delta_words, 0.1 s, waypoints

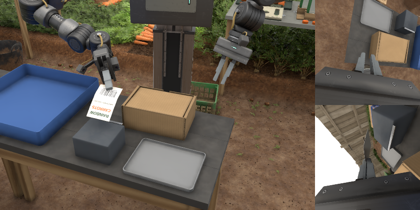R -145 495 858, 24 28 -93, 12 94 32, 0. L 203 491 909, -38 88 -30, -89 -25 39, 15. Base. Camera 671, 0 55 84, 100 -1 0

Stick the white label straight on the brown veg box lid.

R left 1 down 1 tipaway 0 close 1 L right 0 B495500501
